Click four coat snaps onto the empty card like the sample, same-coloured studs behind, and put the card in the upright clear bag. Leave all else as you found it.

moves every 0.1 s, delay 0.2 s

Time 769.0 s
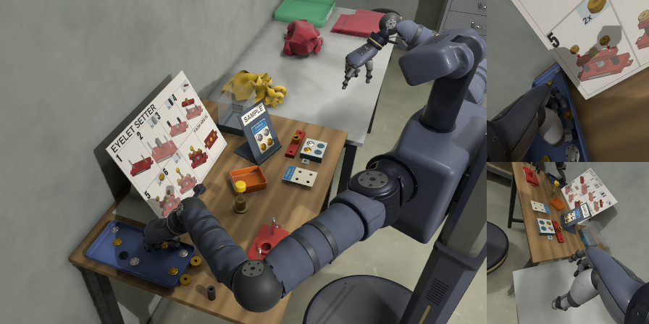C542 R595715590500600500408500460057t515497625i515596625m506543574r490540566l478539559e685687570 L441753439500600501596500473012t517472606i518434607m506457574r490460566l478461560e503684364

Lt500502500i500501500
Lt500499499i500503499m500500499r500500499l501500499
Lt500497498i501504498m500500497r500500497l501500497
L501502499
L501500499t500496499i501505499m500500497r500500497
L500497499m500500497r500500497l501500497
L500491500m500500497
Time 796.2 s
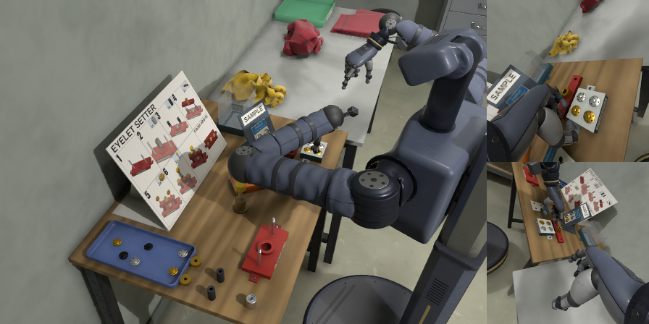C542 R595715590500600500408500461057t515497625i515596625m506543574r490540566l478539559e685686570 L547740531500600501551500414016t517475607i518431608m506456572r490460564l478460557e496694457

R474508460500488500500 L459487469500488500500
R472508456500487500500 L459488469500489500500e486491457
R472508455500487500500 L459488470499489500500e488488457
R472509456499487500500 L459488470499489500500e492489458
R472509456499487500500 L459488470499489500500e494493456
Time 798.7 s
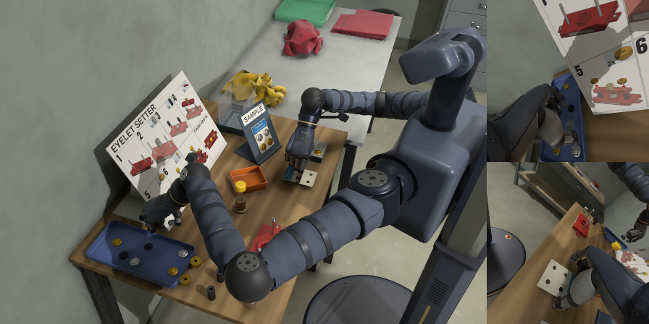C542 R542742506500600499464499407057t515497625i515596625m506543574r490540566l478539559e613722566 L440736440501600500600499504016t517475607i518431608m506457574r490460566l479461559e499683368

L473514474
L481513481
R500500500 L490512490
L497511497
L500507501
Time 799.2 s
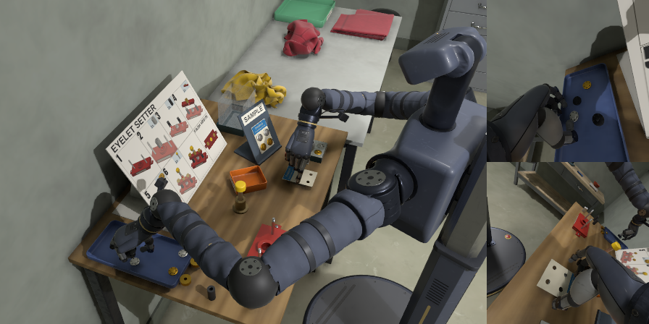C542 R542742506500600499464499407057t515497625i515596625m506543574r490540566l478539559e613722566 L424744425501600500600499509016t517475607i518431608m506457574r490460566l479461559e501684366

L500503501
hold
hold
hold
R500504500t500502500i500496501
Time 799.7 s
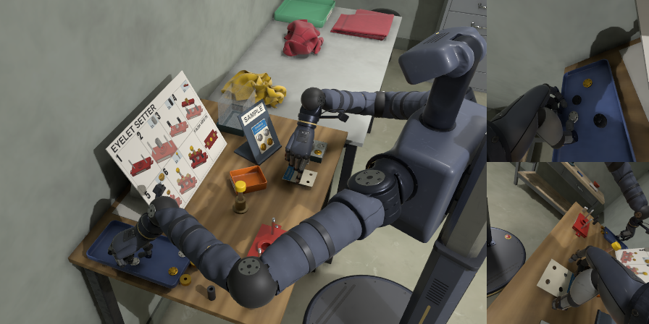C542 R542742506500600499464499407057t515497625i515596625m506543574r490540566l478539559e613722566 L423748424500600500600500509016t517475607i518431608m506457574r490460566l479461559e501685366

R500508500t500514501i500484501m500500498r500500498l500500499
R500511500t500502500i500496500m500501500r500500501l501500500
R500511500t500515501i500485500m500500498r500500498l501500499
R500509500t500495499i500508499m500500501r500500501l500500501
R500506500m500500501
R500505501t500493499i500510499l500500501
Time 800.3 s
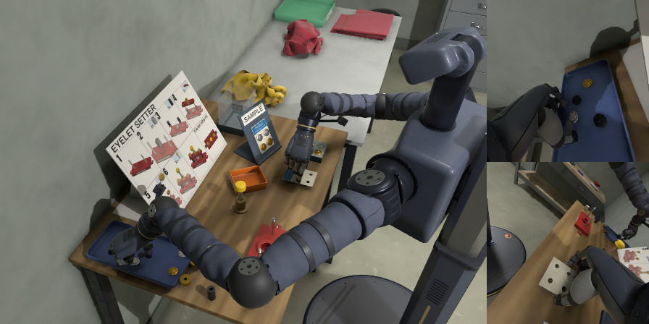C542 R542746506500600499464499407046t515505625i515587626m506544573r490540565l479539559e614723565 L423748424500600500600500509016t517475607i518431608m506457574r490460566l479461559e501685366

hold
Rt500499500i500501500
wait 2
Rt500504500i500494500
hold
Ri500495500
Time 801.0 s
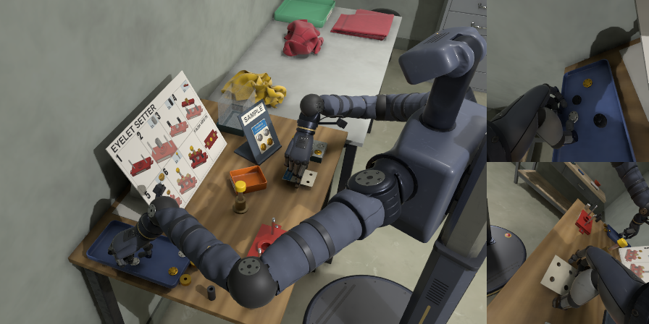C542 R542748506500600499464499407054t515500625i515594625m506544574r490540566l479539560e615724565 L423748424500600500600500509016t517475607i518431608m506457574r490460566l479461559e501685366

Rt500503500i500495500
Rt500504500i500495500
Ri500495500
Rt500502500i500497500
Rm500500498r500500498l500500498
hold
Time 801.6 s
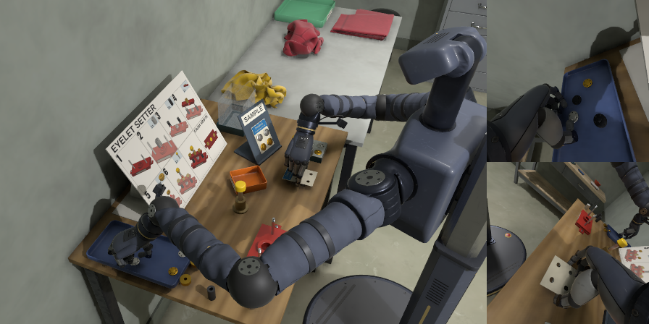C542 R542748506500600499464499407046t516504625i515586625m506544574r490540566l479539560e615724565 L423748424500600500600500509016t517475607i518431608m506457574r490460566l479461559e501685366

Rm500500497
hold
Rr500501499l500500499
hold
R501498500
R501496500
R500491500
R500486500
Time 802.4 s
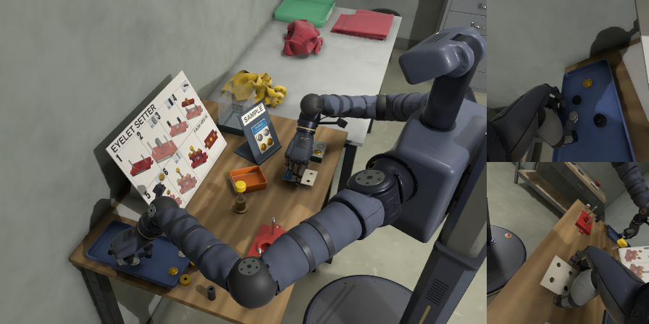C542 R542747506499600499464499407046t516504625i515586625m506544571r490541563l478539557e615724565 L423748424500600500600500509016t517475607i518431608m506457574r490460566l479461559e501685366

R501485501500502500500
R502489504501507500500
R503494507501512501500
R504495510501515501500
R506496512501517501500
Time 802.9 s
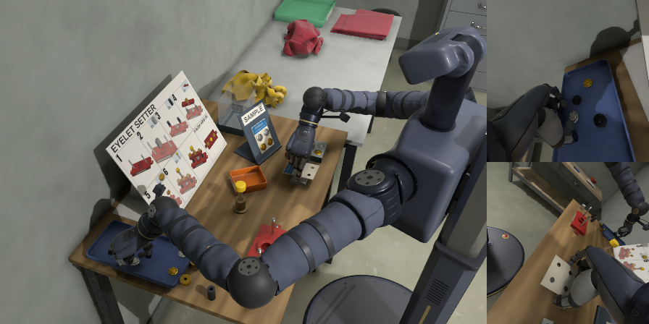C542 R543741507499600500457500410046t516504625i515586625m506544571r490541563l478539557e614722567 L423748424500600500600500509016t517475607i518431608m506457574r490460566l479461559e501685366

R506496513502518501500
R506497513502518500500
R505498513501517500500
R505499513501517501500
R506499513502518501500
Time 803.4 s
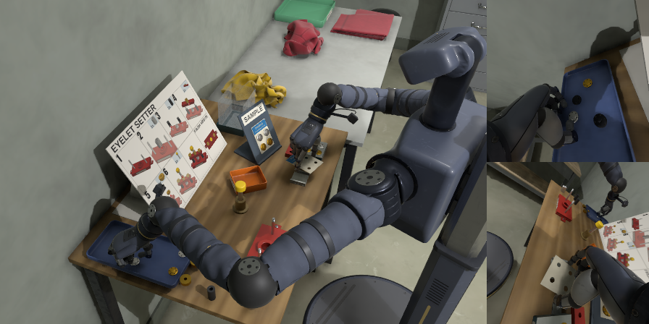C542 R545739514498600503431501428046t516504625i515586625m506544571r490541563l478539557e623721570 L423748424500600500600500509016t517475607i518431608m506457574r490460566l479461559e501685366

R506499513502518501500
R505499513502517501500
R505500513502517500500
R506500513502518500500
R505500513502518501500
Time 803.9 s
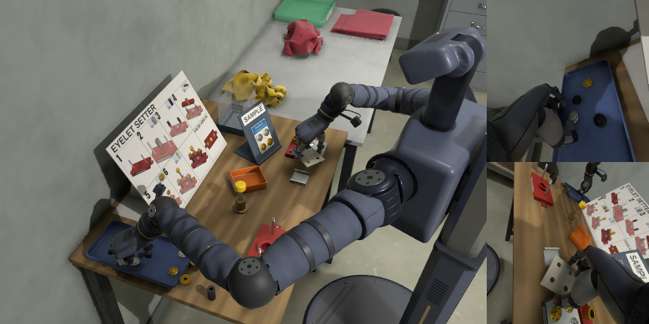C542 R548739521498600506411501454046t516504625i515586625m506544571r490541563l478539557e630721571 L423748424500600500600500509016t517475607i518431608m506457574r490460566l479461559e501685366

R505500513502517501500
R506500513501517501500
R506500513501518500500
R505500513502518500500
R505500513502517501500
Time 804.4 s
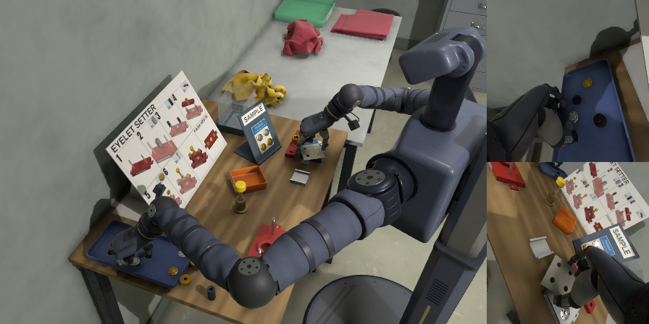C542 R551739529499600509401501486046t516504625i515586625m506544571r490541563l478539557e635721572 L423748424500600500600500509016t517475607i518431608m506457574r490460566l479461559e501685366

R505500512502517501500
R505500513502518500500
R505501513502518500500
R505501512502517501500
R505501511502513501500
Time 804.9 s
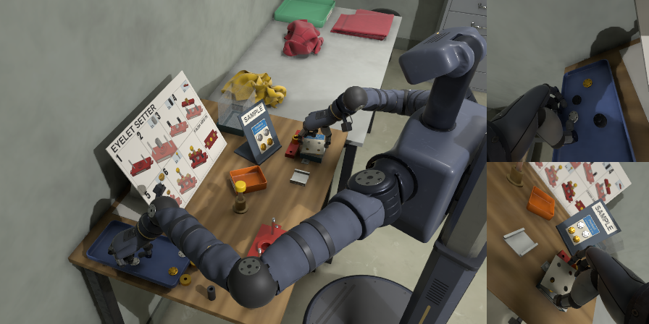C542 R554739536502599512402500520046t516504625i515586625m506544571r490541563l478539557e636723571 L423747424500600500600500509016t517475607i518431608m506457574r490460566l479461559e501685366

R504501509501508500500
R503502506t498502500r500500499
R501502503
R500502500
R500502500t500502500
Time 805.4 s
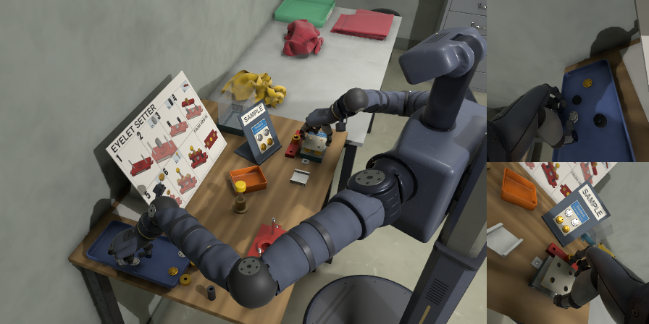C542 R556740541503599513407498536046t515504624i515586625m506544571r490541563l478539557e637724570 L423748424500600500600500509016t517475607i518431608m506457574r490460566l479461559e501685366

R500501500500501500500
hold
R500500500500500500500
Rt502502500i500498500
hold
R500501499502501500500t501503500i500497500
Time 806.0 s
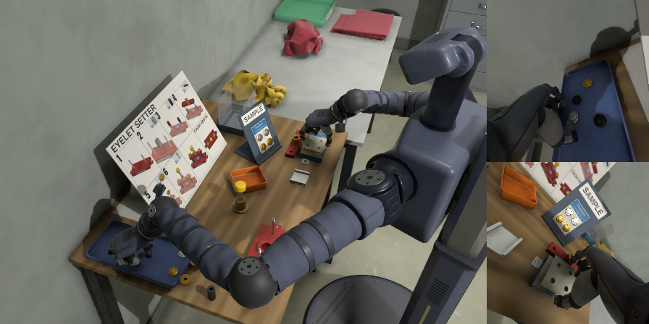C542 R556741541504599513407499537046t514504624i515586625m506544571r490541562l478539557e637724570 L423748424500600500600500509016t517475607i518431608m506457574r490460566l479461559e501685366

R500503497505502499500e488501501
R500505496506502498500 Le499499500
R499505498
R500504500
R501503500
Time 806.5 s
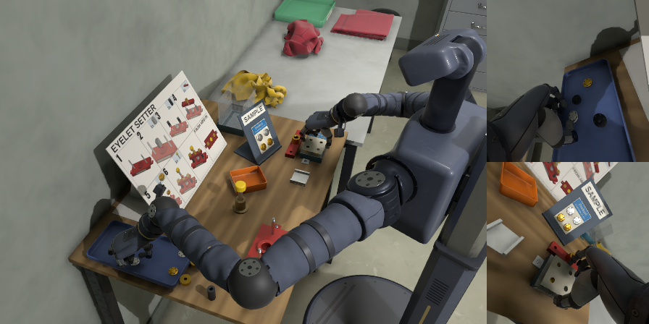C542 R556742540505598519408498539046t515504624i515586625m506544571r490541562l478539557e634724570 L423748424500600500600500509016t517475607i518431608m506457574r490460566l479461559e501685366

R500502500
R500501500
hold
hold
hold
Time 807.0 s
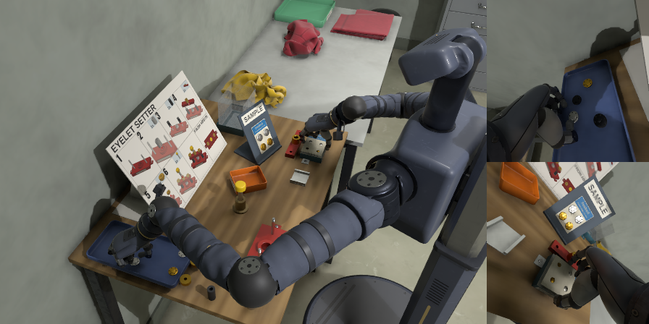C542 R556744540506598519408498539046t515504624i515586625m506544571r490541562l478539557e634725570 L423748424500600500600500509016t517475607i518431608m506457574r490460566l479461559e501685366

Rt500501500i500499500
Rt500499500i500501500
Rt500498500i500502500
Rt500496500i500504500
Rt500495500i500505500
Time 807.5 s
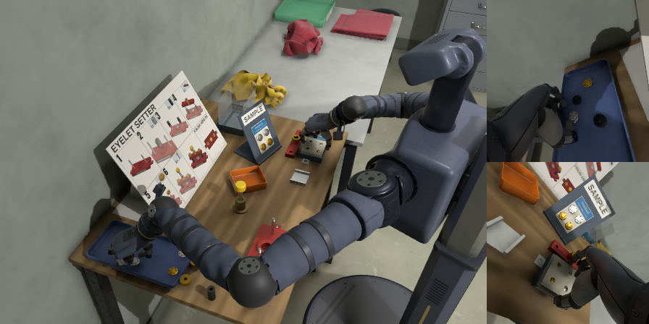C542 R556743540506598519408498539047t515503624i515587625m506544571r490541562l478539557e634725570 L423748424500600500600500509016t517475607i518431608m506457574r490460566l479461559e501685366

Rt500498500i500506500m500500502r500500502l500500501
Ri500503500l500500502
Rm500500503
R500498500r500500502
R500496500l501500501
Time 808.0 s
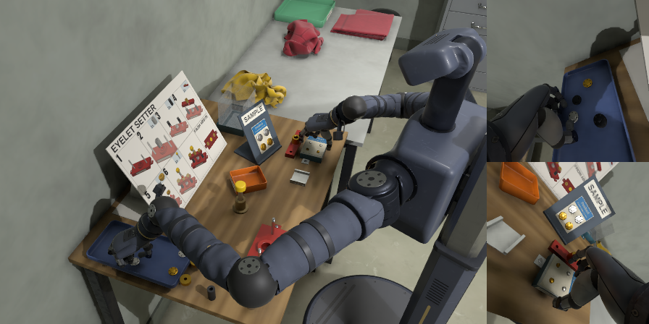C542 R556743540506598519408498539054t515499624i515593625m506544572r490541563l478539557e634725570 L423748424500600500600500509016t517475607i518431608m506457574r490460566l479461559e501685366

R500493500
R500491500
R500493500
R500497500
hold
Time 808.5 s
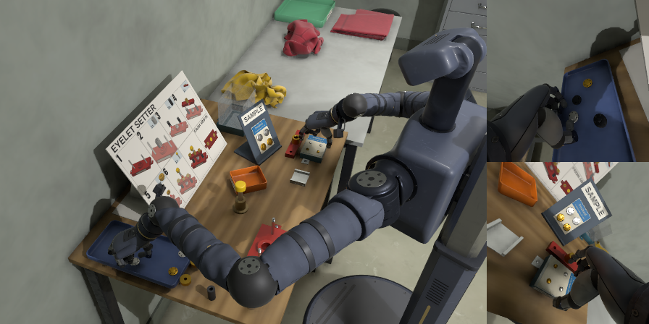C542 R556741540505598519408498539053t515500624i515593625m506544574r490541566l479539559e633724570 L423748424500600500600500509016t517475607i518431608m506457574r490460566l479461559e501685366

hold
hold
L501506500
L502513499
L502514499
L501511500
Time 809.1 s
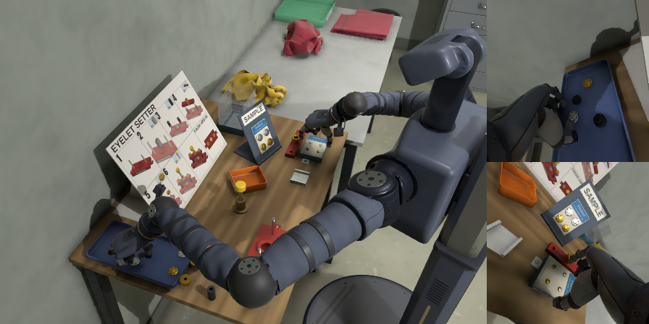C542 R556740540506598519408498539053t515500624i515593625m506544574r490541566l479539559e632724570 L423748424500600500600500509016t517475607i518431608m506457574r490460566l479461559e501685366

L500507500
L500503500
Li499500500
hold
L500502500
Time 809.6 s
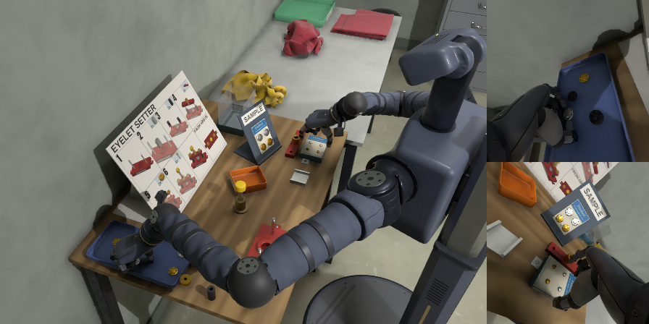C542 R556740540506598519408498539053t515500624i515593625m506544574r490541566l479539559e632724570 L424753424500600500600500509016t517475607i517432607m506457574r490460566l479461559e500686367

hold
Rt500497500i500503500 Lt501496500i500504501
Lt501495500
Li501504501
Lt500497500i500505500
Lt500502500i500501500
Lt500500499i500503499m500500499r500500499l500500499
R501498501 Lt500498498m500500497r500500497l500500498
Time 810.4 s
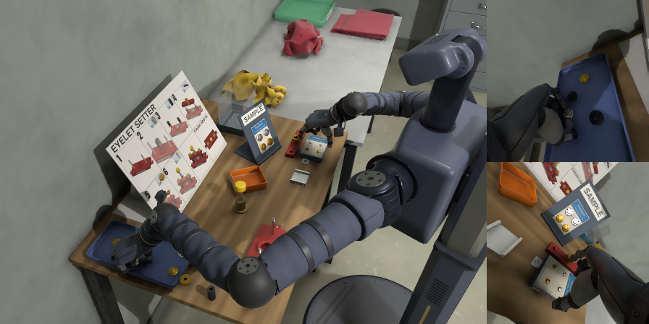C542 R556740540506598519408498539058t515497624i515596625m506544574r490541566l479539559e632724570 L423753424500600500600500509010t518471607i518435608m506457574r490460566l479461559e500686367

R505491505499498500500 L501500500t500496499i500504499l500500497
R510483512498496500500 L501496500m500500497r500500497
R516478524497494500500 L501491500t500496499i501505499m500500497r500500497l500499498
R521476533496492501500 L502486502t500495498i501506498m500500497l501499498
R523480539496492501500 L511485510500501500500t500494498m500500497r500500497l501499498
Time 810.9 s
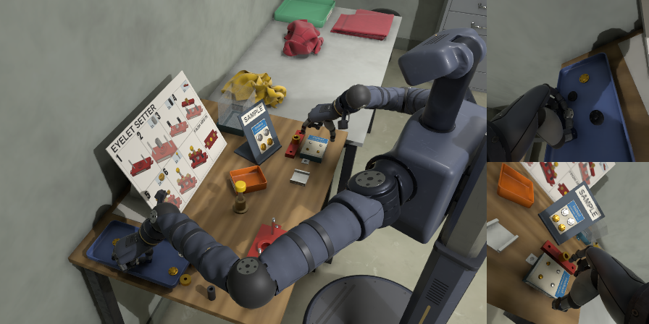C542 R559735544505598518406498535058t515497624i515596625m506544574r490541566l479539559e636721572 L424752424500600500600500509010t517471607i518437608m506457570r491460563l479461556e500686367

R523486542496492500500 L521485520500503500500t500493497i501507497m500500497r500500497l500499498
R523491544496492500500 L529484528500507500500
R522492545495492501500 L535483534500511500500t501493497m500500497r499499498l500500498
R522492545495492501500 L538482536500512500500
R522492545496492501500 L538481536500512499500m500499498r500499498l500499498
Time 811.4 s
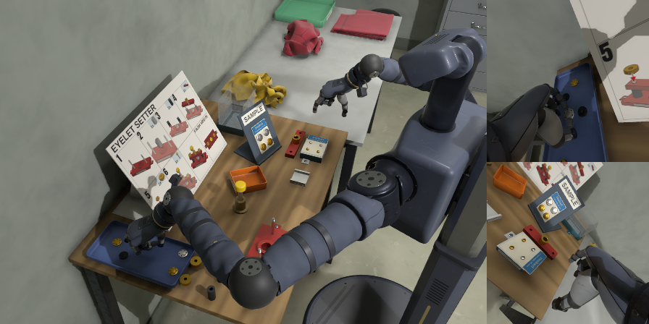C542 R571727565502599511402500520058t515497624i515596625m506544574r490541566l479539559e664706575 L434744434500600500600500502009t517471607i518437608m506457566r491460559l479459553e501684366

R522493545496492501500 L537481536500513499500
R521494544496492500500 L536482537500513499500e492497510
R519494540497493500500 L537483537500512500500m500499499r499499499e490496514
R517495533497494500500 L537482537500512500500
R512497524498496500500 L537483536500513499500
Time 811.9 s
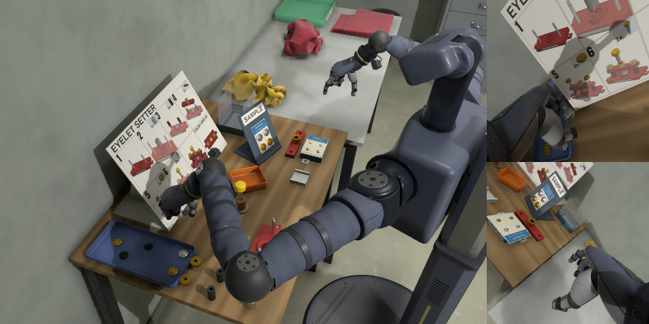C542 R582723589500600503400500506058t515497624i515596625m506544574r490541566l479539559e681694572 L454734454500600500598500478010t518471607i518437608m506456564r490459557l478458551e499684369

R507498515499497500500 L538485537500513499500
R504499507 L539488537500513500500
L539491537500513500500
R500500500 L539494537500512499500e486497532
L540496537500512499500
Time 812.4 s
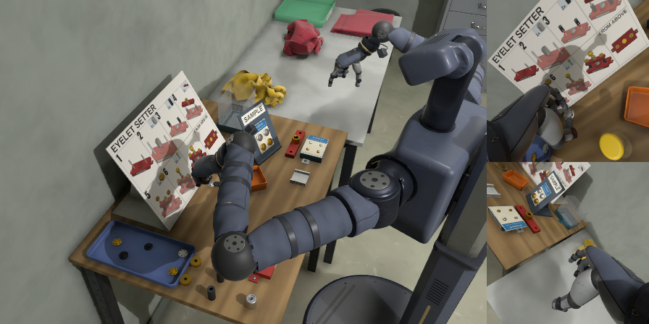C542 R587721599500600500400500500058t515497624i515596625m506544574r490541566l479539559e681693572 L474726474500600500590500456010t518471607i518437608m506455563r490458556l478458551e492684380

L541499537500513500500
L541502537501513500500
L541504537501512499500
L541505536500512499500
L541507536500513500500e498503546
